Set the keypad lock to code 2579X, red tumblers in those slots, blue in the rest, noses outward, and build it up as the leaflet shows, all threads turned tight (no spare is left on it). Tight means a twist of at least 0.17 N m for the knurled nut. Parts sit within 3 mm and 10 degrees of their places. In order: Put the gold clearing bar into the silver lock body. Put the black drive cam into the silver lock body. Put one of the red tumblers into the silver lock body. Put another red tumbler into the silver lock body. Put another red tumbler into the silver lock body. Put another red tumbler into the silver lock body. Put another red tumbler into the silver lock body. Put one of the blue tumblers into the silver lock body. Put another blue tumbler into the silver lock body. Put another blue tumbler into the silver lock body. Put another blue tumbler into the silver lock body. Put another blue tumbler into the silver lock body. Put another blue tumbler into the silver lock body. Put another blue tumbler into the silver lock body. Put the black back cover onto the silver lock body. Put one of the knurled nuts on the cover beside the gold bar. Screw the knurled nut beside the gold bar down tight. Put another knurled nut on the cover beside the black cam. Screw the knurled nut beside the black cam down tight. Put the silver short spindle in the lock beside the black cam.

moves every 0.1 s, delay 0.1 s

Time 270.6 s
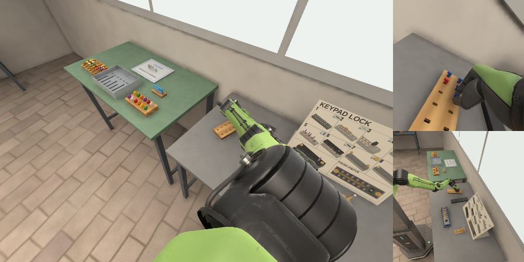C552 R562685408506600504586493551000t515538624i516554625m507543573r490540565e550612324 E454552

Rm500500497r500500497
Rt500506498m500500497r500500497
Rm500500497
Rm500500497r500501497
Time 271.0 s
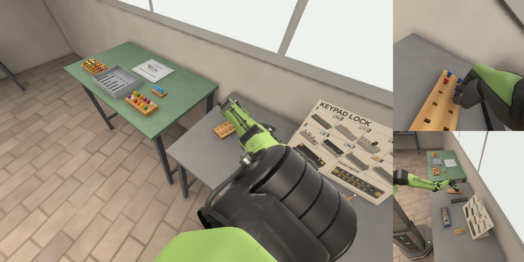C552 R562685408506600504586493551000t515540624i516554625m507543569r490540561e550612324 E454552

hold
R500498500t501506498m500500497r500501498
R500491500e499491501
R500483500e499482501
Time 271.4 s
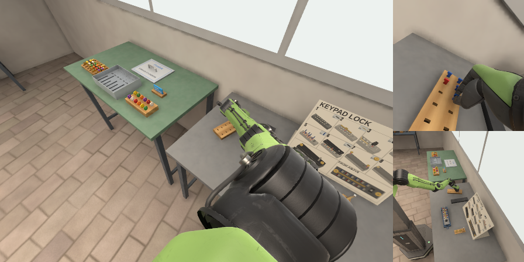C552 R562685408506600504586493551000t515540624i516554625m507544566r490542558e550612324 E454552

R500477499e499477500
R500479498e499478500
R500484499e499483500
R500492500e499492501
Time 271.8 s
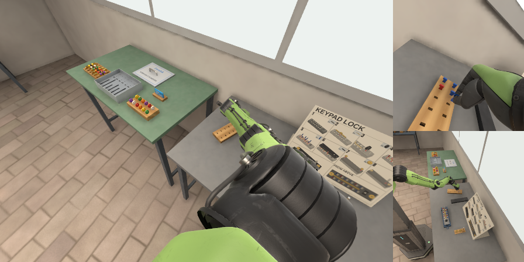C552 R562685408506600504586493551000t515540624i516554625m507544565r490542558e550613325 E454552

hold
hold
hold
hold
R504497502501497499500
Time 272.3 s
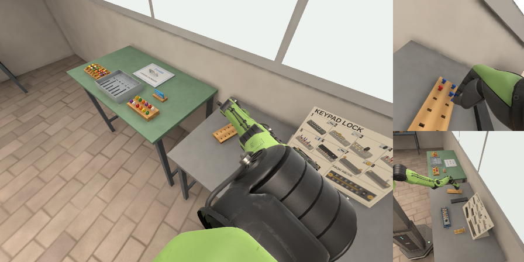C552 R562685408506600504586493551000t515540624i516554625m507544565r490542558e550612324 E454552

R509494505503493497500
R513491508505489496500
R514489509506485495500
R512487508506483494500
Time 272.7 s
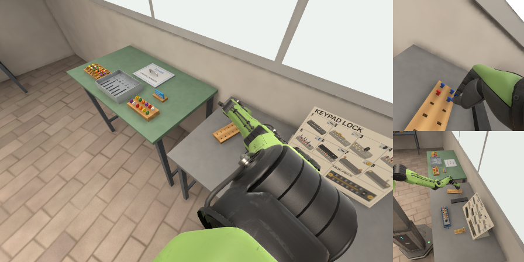C552 R566683411509599508580488558000t515540624i516554625m507544565r490542558e555612323 E454552

R509487507505483494500
R504487506504482494500
R500488504504482495500
R498489502503482495500
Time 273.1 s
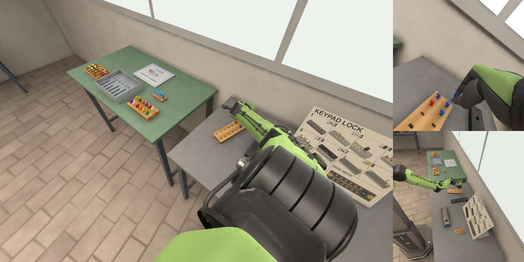C552 R569678414514597518562477575000t515540624i516554625m507544565r490542558e565610319 E454552

R496490500502482495500
R492491498502482495500
R489492496501482496500
R487494494501482496500
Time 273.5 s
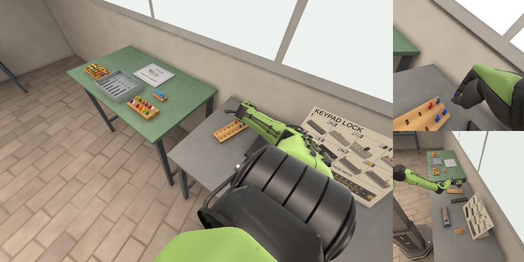C552 R568673415515595526538470588000t515540624i516554625m507544565r490542558e574606316 E454552

R486494493500482496500
R484496490499482496500
R482498487499481497500
R481499484498481497500
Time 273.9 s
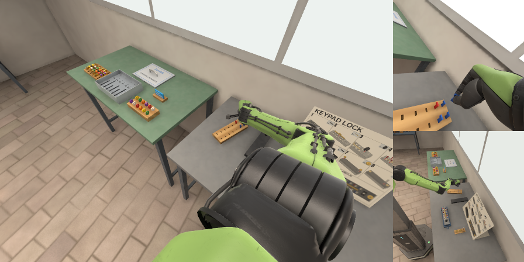C552 R562671412514594530512468594000t515540624i516554625m507544565r490542558e581601314 E454552

R480500482498482497500
R479501479497482498500
R479503476497482498500
R479503474496482498500
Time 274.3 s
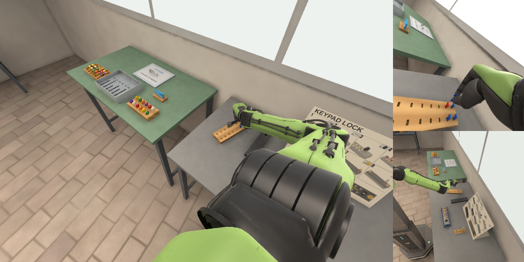C552 R553671405509595530485471595000t515540624i516554625m507544565r490542558e587595312 E454552

R479504472496482499500
R479504469495481499500
R479504467494481499500
R479504464494482500500
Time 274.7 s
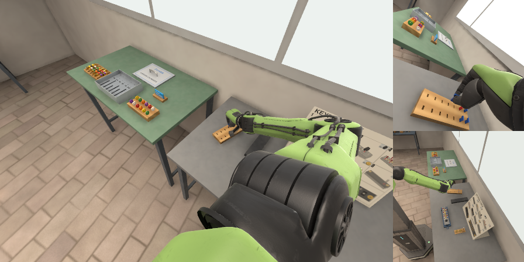C552 R544672393504596527459477588000t515540624i516554625m507544565r490542558e590589312 E454552

R480505462493483500500
R481505460493483500500
R482504458493482501500
R483503456492482501500
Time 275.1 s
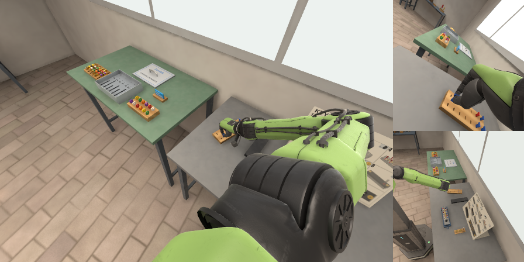C552 R536675377499598518438485577000t515540624i516554625m507544565r490542558e593583312 E454552

R485503455492484501500
R488502462493487501500
R492501472494490502500
R496500485
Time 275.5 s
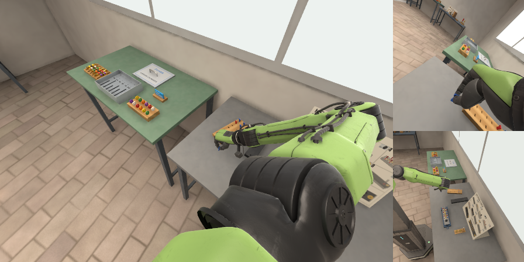C552 R530676360495600508423491563000t515540624i516554625m507544565r490542558e594578314 E454552

R499500495
hold
R500499500
B499500500
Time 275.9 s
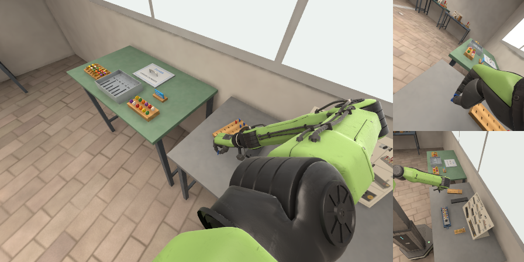C552 R528676355493600504419492558000t515540624i516554625m507544565r490542558e594577314 E454552

B492500497
R500499500500500500500 B480500491
R502499498 B465500485
B453501479
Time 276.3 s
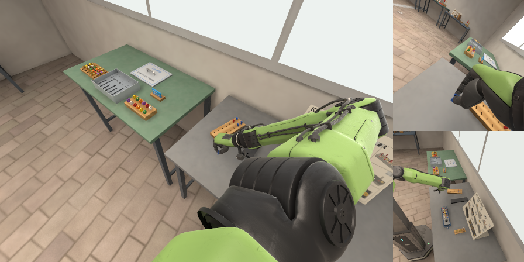C552 R529676354494600503419493558000t515540624i516554625m507544565r490542558e594576315 E454552

B444501475
B439501474
R500499500 B438501475
B442501474
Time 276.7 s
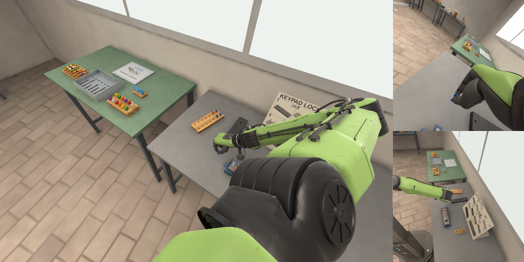C552 R528676355493600504419493558000t515540624i516554625m507544565r490542558e593576315 E454552

B450501477
B461501483
R498500501 B475501489
B489500496
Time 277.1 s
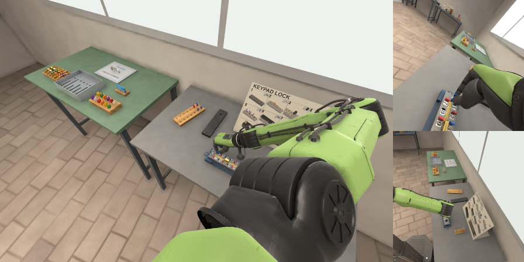C552 R528676355493600504419492558000t515540624i516554625m507544565r490542558e591576317 E454552

hold
hold
hold
hold
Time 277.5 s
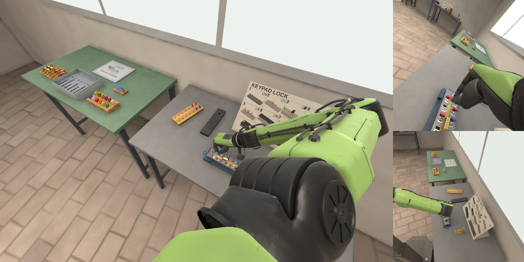C552 R529676355494600504419493558000t515540624i516554625m507544565r490542558e595576313 E454552

hold
R501501499501500500500
R499503499501499501500
R499503500501499501500
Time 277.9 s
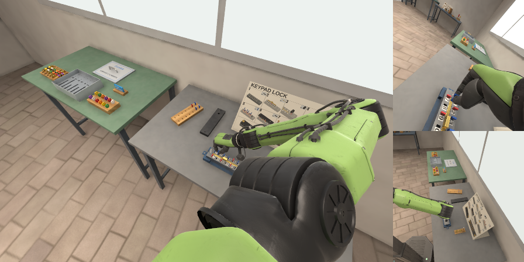C552 R528676355493600505419492558000t515540624i516554625m507544565r490542558e594577314 E454552

hold
hold
hold
hold
